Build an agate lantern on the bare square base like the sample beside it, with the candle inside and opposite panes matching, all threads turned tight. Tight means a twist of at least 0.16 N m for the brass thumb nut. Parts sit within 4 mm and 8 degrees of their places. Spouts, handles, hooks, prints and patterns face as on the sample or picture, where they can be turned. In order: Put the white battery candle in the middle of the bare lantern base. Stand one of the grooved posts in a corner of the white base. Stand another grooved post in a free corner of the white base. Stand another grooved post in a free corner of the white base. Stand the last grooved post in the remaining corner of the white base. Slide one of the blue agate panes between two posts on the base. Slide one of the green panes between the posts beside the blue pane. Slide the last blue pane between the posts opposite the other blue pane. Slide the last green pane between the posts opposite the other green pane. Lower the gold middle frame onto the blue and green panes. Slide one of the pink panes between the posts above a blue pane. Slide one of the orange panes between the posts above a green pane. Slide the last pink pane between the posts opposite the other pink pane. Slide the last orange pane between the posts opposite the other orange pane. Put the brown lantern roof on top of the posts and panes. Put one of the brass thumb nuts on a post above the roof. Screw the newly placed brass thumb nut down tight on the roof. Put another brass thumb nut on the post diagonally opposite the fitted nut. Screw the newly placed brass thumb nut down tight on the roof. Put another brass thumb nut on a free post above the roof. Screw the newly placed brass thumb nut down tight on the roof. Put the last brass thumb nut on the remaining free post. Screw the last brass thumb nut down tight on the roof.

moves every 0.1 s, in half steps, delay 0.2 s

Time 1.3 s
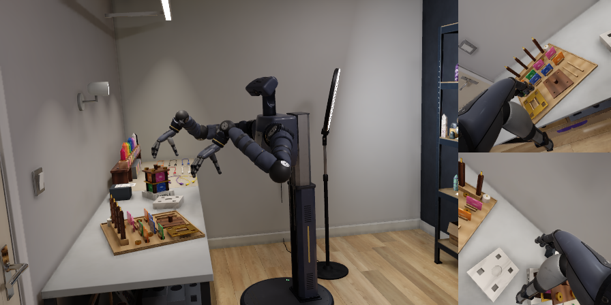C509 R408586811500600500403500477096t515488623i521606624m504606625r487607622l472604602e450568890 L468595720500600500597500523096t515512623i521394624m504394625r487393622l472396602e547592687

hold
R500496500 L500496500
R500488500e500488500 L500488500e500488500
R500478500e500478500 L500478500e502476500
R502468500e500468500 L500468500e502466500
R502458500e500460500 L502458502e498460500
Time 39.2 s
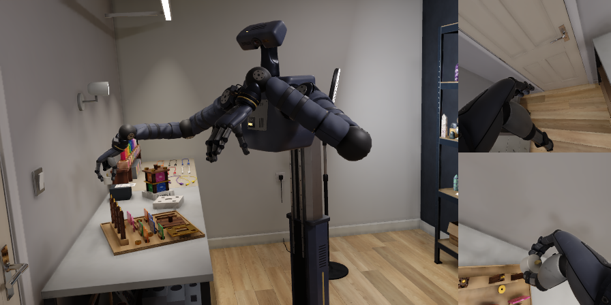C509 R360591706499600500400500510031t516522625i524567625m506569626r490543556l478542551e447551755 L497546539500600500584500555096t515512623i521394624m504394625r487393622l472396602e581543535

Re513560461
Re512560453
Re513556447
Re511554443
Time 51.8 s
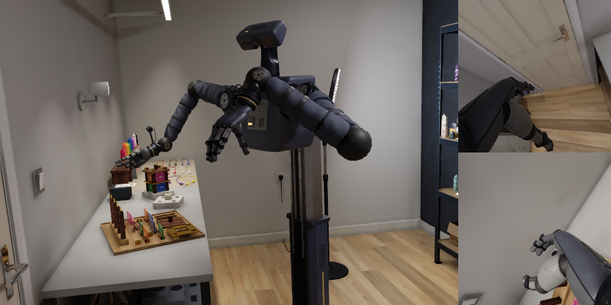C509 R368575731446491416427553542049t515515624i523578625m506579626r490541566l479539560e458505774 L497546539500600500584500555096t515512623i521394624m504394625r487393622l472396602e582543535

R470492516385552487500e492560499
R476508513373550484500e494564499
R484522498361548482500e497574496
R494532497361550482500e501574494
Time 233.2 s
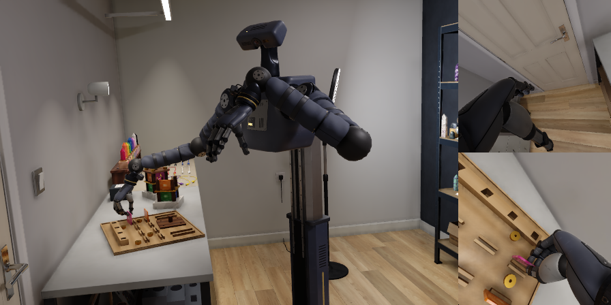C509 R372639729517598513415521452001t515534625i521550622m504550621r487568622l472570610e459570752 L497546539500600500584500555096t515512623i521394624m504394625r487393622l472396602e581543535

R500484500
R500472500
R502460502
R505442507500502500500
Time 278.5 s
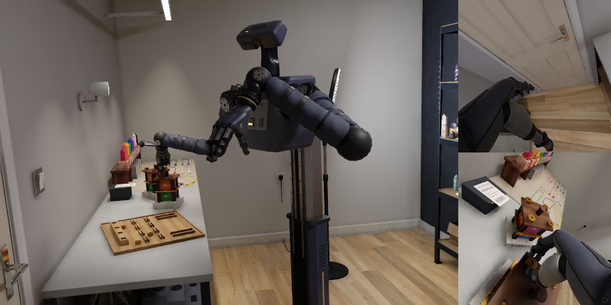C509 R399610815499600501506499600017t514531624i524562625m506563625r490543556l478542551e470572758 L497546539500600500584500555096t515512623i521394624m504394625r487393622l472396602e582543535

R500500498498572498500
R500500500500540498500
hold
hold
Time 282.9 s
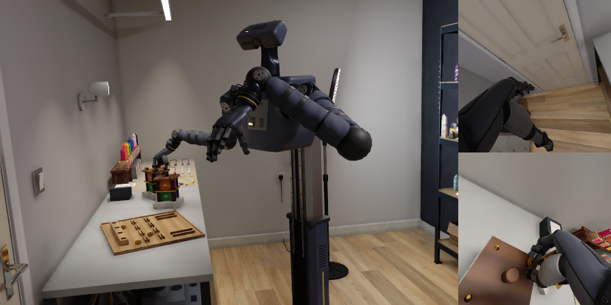C509 R400610815499600501407499536018t515530624i523563625m506564625r490540561l479540555e493568770 L497545540500600500584500555096t515512623i521394624m504394625r487393622l472396602e582543535

R498502500500602500500i499494499r500501497l500501498
R498502500500610500500m500495498l500501498
R500500500500612500500r500501498l500501498
R498502500500612498500
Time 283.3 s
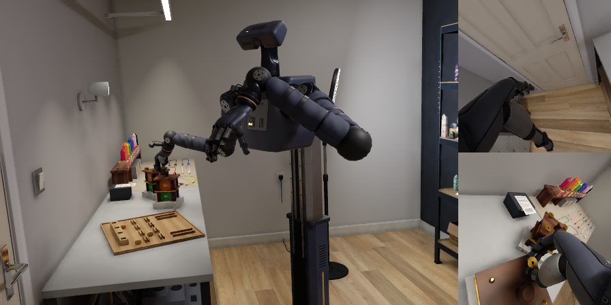C509 R399610815499600502457498590018t514530624i523563626m506564625r490541558l478541552e485575762 L497545539500600500584500555096t515512623i521394624m504394625r487393622l472396602e581543535

R498502500498612498500
R500500500498608498500i500495498r499501499
R500500500499592496500
R502500500499570496500
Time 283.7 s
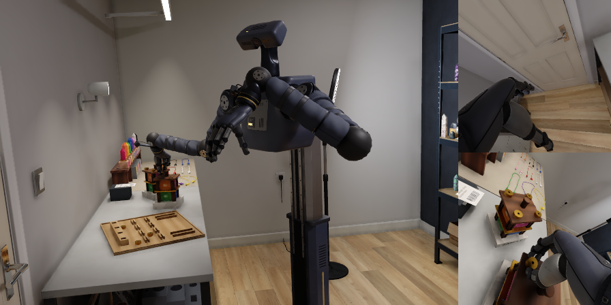C509 R399610815499600502538498593018t514530624i523562625m506564625r490541557l478542551e462570754 L497546539500600500584500555096t515512623i521394624m504394625r487393622l472396602e582543535

R502500500500538498500
hold
hold
R502500498498500500500
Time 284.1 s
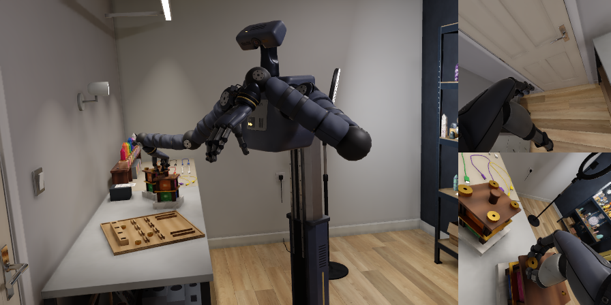C509 R399610815501600502566497575018t514530624i524562625m506564625r490542556l478542551e451561753 L497546539500600500584500555096t515512623i521394624m504394625r487393622l472396602e582543535

Rt501507498i499497499m500496498
R500500500500496500500t500502500i500499500m500499500
R500498500500494500500t500499500i500501500m500501500
R502498500498494500500t500498500i500502500m500502500
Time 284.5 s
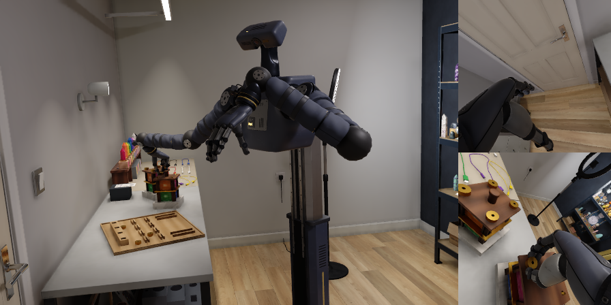C509 R399610815501600502565498576018t514530624i524563625m506564625r490542556l478542551e452561753 L497546540500600500584500555096t515512623i521394624m504394625r487393622l472396602e582543535

R502500500498494500500t500497500i500503500m500504500
R500500500500492500500t500496500i500504500m500504500
R500500500500488500500
R500500500500476500500i500503500r500500503l501498502
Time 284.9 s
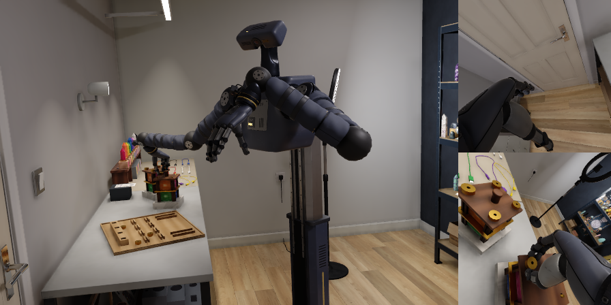C509 R399610815502600501561498579025t514527624i524566625m506568625r490542556l478542551e453563753 L497546540500600500584500555096t515512623i521394624m504394625r487393622l472396602e582543535

R500500500502456500500r500499504l501498503
R502500498500424500500r501497505l500498506e586552521
R502500500500400500500t501499500i499501500r500499505l500500504
R504500501500390502500r500500504l500500502
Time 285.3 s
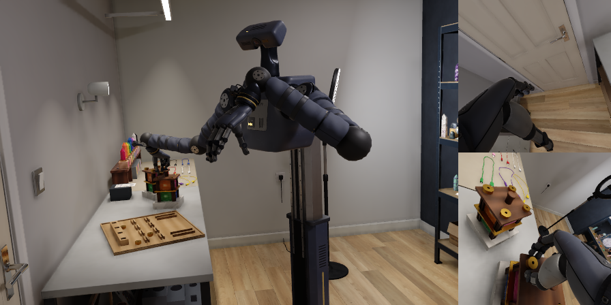C509 R399610815501600502529498596029t514525624i524569625m506569625r490541560l479540554e464571755 L497546539501600500584500555096t515512623i521394624m504394625r487393622l472396602e582543535

R504498501498390502500r500501503l500500502e602516535
R502498500500390500500r500500502
R500498502500390502500r500500502
R500500502498396502500l501500501
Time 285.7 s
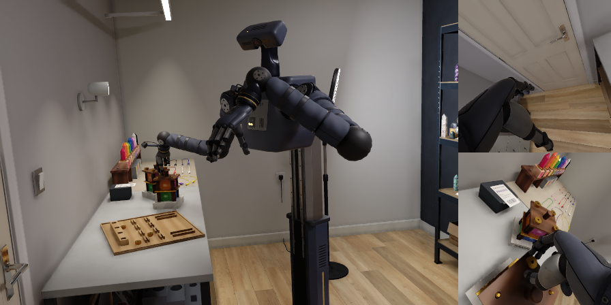C509 R400610815501600502449499586030t515524624i523569625m506569625r490541564l478539558e486575763 L497546539500600500584500555096t515512623i521394624m504394625r487393622l472396602e581543535

R500498502500402502500r500500501l501500501
R499498504500406502500
R499500504498408502500l500500501
R498500502498414502500
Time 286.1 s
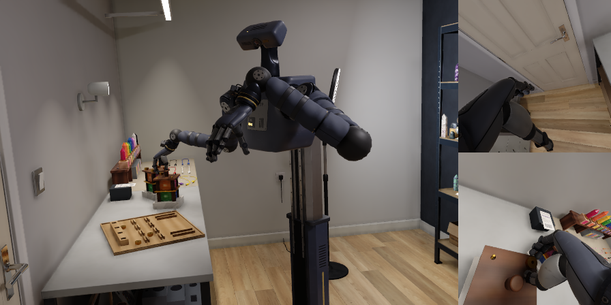C509 R400610815499600502404499527030t515524624i523569625m506569625r490540566l479539559e493567771 L497545540500600500584500555096t515512623i521394624m504394625r487393622l472396602e581543535

R498500502500424500500
R498498502500440500500
R498498500500468502500
hold
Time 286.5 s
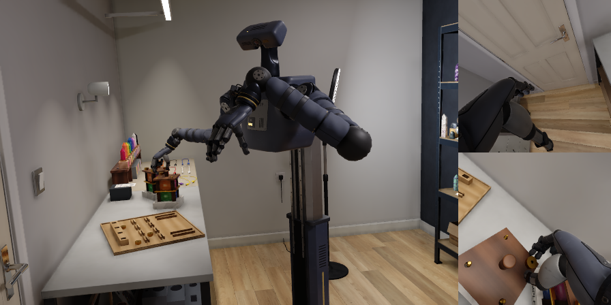C509 R399609815499600500404499471030t515524624i523569625m506569625r490540566l478539560e482558775 L497545540500600500584500555096t515512623i521394624m504394625r487393622l472396602e581543535

hold
hold
hold
R500502500t500505500i500496500m500495500
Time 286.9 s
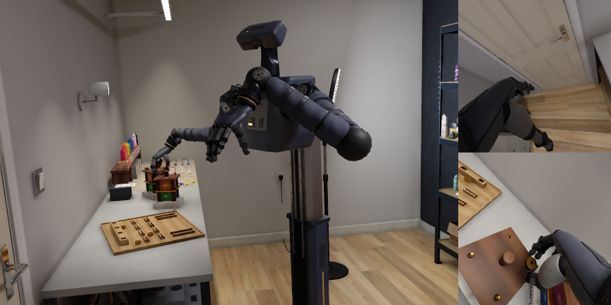C509 R399609815498600500406498467030t515524624i523569625m506569625r490540566l478539560e481557775 L497546539500600500584500555096t515512623i521394624m504394625r487393622l472396602e581543535

R502502498500500498500
Ri500495500m500495500
Rt500501500i500498500m500499500
Rt500503499m500498499
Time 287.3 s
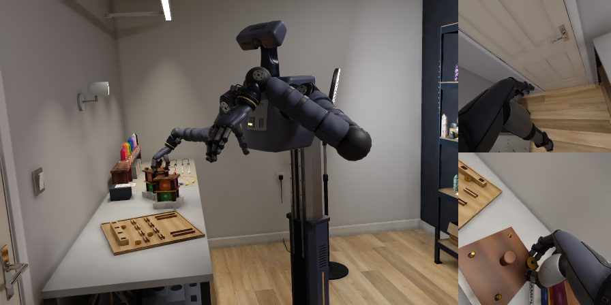C509 R400610815499600500406499467022t515528624i523566625m506565625r490540566l478539560e481557775 L497546540500600500584500555096t515512623i521394624m504394625r487393622l472396602e581543535

R500500500500504500500t500507498i500497499m500496498r500500497l501500497
R500500500500528500500t500504499i500499499m500498499
R502500498500556500500t500504499i500498499m500497499r500500497
R502498498500576500500t501505499r500500497l500500498e550556474
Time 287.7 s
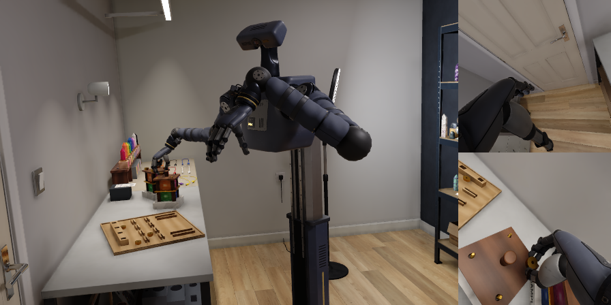C509 R400610815499600500403499476020t515530624i524564625m506564625r490540564l479539557e484559775 L497546540500600500584500555096t515512623i521394624m504394625r487393622l472396602e581543535

R502500498500588500500t501506499i500497500m500496499r500500497l500500498
R500500498500594500500t501507499m500495499l500500498e522548467
R500500498500596500500t501508498i499496499m500495498r500500497l501501498
R500500500500600500500t501509498i499495499m500494498l501501498
